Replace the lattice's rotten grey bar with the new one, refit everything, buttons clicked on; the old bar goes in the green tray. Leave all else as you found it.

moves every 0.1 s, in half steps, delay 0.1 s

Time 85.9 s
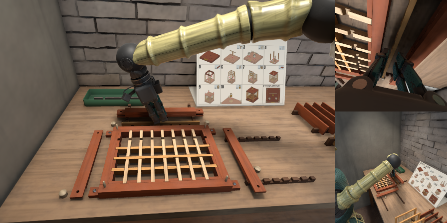C535 R495602389538593503492500600022e583510356

R500514500
R500506500
hold
R500500500500500500478
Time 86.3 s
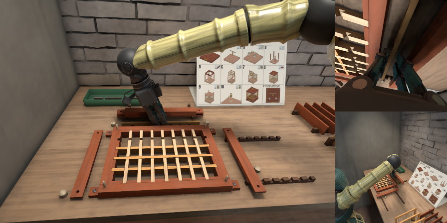C535 R495605389538593503492500600022e583511356

hold
hold
hold
hold
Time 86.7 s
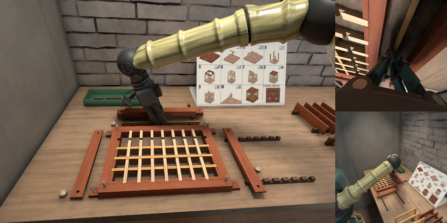C535 R495605389538593503492500600008e583511356

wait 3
R500478498
R500456496e508482492
R501438482e515472487
R502436462e517464481
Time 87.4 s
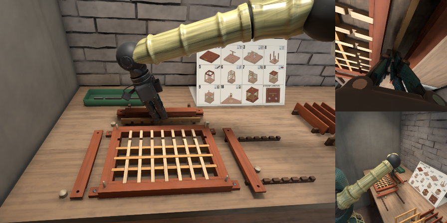C535 R495599388537593503492500600008e583509355

R503456434e517464481
R506482416e515468483
R506502416e511478486
R505512426e506486492
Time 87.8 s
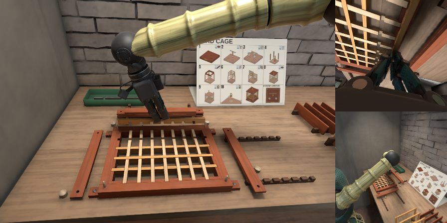C535 R496591373537593504491499600008e587501351

R504524452
R501532476
R500524492
hold
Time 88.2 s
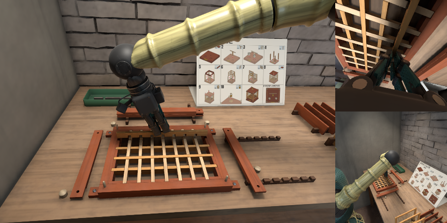C535 R497597364538593503492500600008e587500350

hold
hold
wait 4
R500502500
R500506500
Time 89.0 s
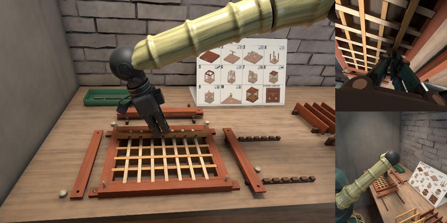C535 R497597364538593503492500600008e587500351

R500514500
R498522500e498516508
R498526500
R500526500
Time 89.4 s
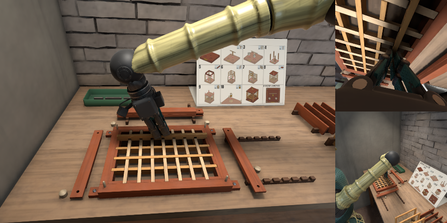C535 R497600364538593503492500600008e586503352

R500514500
hold
R500502500
hold
R500502500500500500514
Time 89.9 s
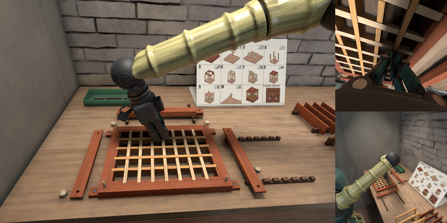C535 R497603364538593503492500600008e586503352

hold
hold
hold
hold
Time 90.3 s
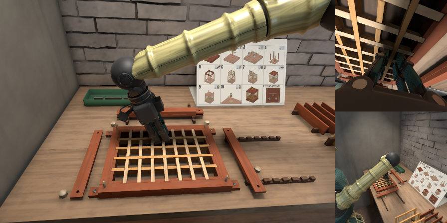C535 R497603364538593503492500600022e586503352

hold
R500484500
R498468502500500502522
R493460514500500506500e514490497
R489462532500500510500e518500503
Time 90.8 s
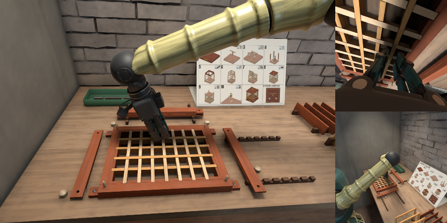C535 R496599365537593503492500600028e587502351

R481478559499500516500e522516511
R472494581499500524500e523532519
R466500595497500528500e525542525
R464502598497500530500e523548527
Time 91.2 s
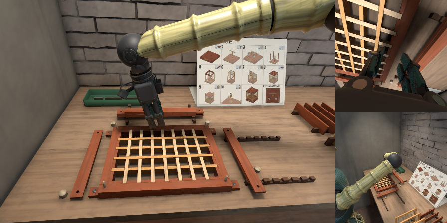C535 R490595382521598501492500600044e592507355

R466502595499500530500e519546525
R470504583501500528500e515542521
R479512557501500520500e511534517
R489520534502500510500e505528512
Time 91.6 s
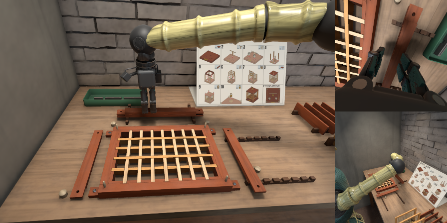C535 R484596399502600500492501600044e595516360

R493516514e502514506
R496506504502500502500e502506502
Re504498498
hold
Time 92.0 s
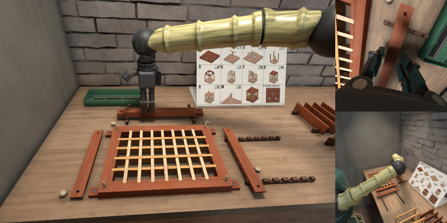C535 R483598401500600500492500600044e595518360

hold
hold
R500504500
R500510500
R500518500
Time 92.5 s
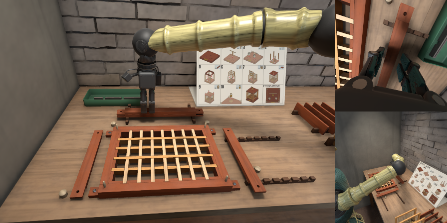C535 R483599401500600501492499600044e595519361

R500520500
R500514500
hold
hold
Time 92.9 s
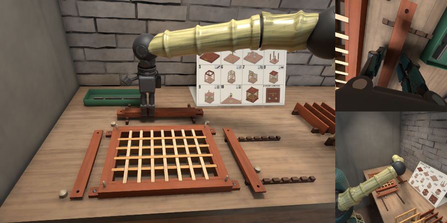C535 R483602401500600501492500600044e595520361

R500498498500500500460
R500500498500500500460
R500500500500500500460
hold
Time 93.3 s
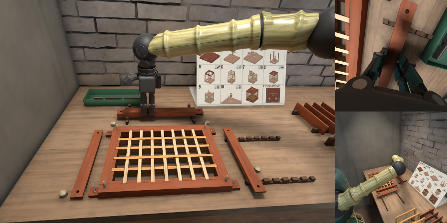C535 R483602401500600500492500600029e595519361

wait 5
R500494500
R500486498
R501464486
R501448470e515474489
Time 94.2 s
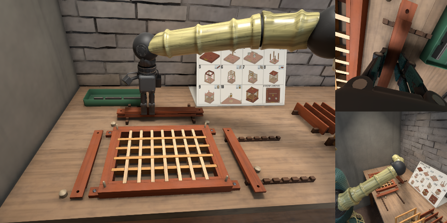C535 R483600401500600500492500600029e595517360

R505458442e521472487
R506480420e523472487
R506494414e521476487
R506500420e517480489
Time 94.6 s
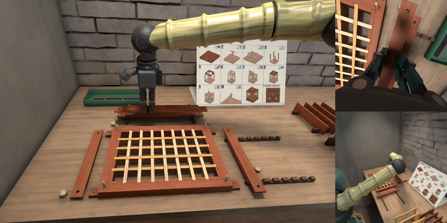C535 R484592387500600501492499600029e600511357

R505512442
R501520468
R501516486
hold
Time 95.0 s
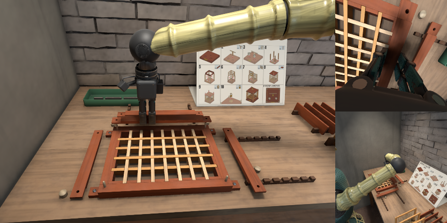C535 R485595377500600501492499600029e601510356

hold
hold
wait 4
R500500500
R498504500
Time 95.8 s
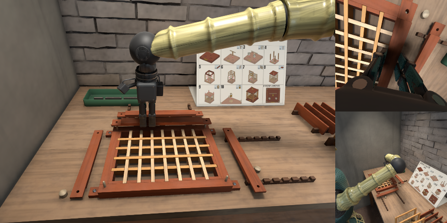C535 R485595376500600501492499600029e601510356

R498512500
R500518500
R500520500
R500518502
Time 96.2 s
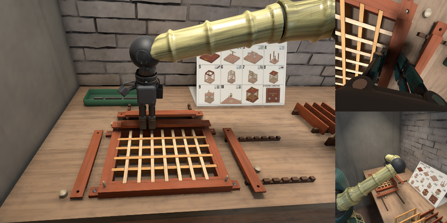C535 R485599376500600500492500600029e600511357

R500518502
R500516502e500514508
R500510502e502512506
Re500504502
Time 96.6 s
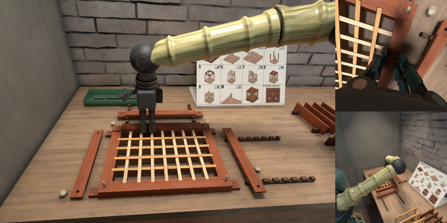C535 R485602376500600500492500600030e600513358

hold
hold
R500502502500500500514
hold
hold
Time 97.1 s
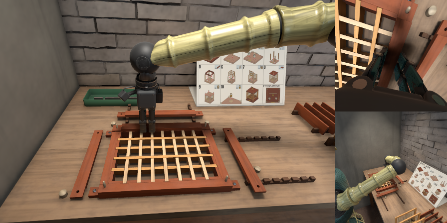C535 R485602376500600500492500600042e600513358

hold
hold
hold
R500484500
R500468502
